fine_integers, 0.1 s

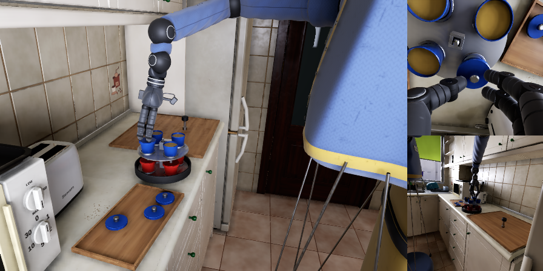R 715 -61 1064, 14 16 -98, -41 91 9, 25, tips 0 -25 176, 15 23 178, -15 22 178. Base. Camera 156 759 1462, 35 -86 -38, -92 -39 4
71492,-6133,106413,-6048,29043,1921,2501,0,-2480,17613,1517,2333,17804,-1517,2209,17777,0,0,0

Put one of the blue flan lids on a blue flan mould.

71425,-6076,107758,-6047,29025,1904,2732,0,-2780,17713,1517,2214,17804,-1517,2275,17772,-1,-2,0
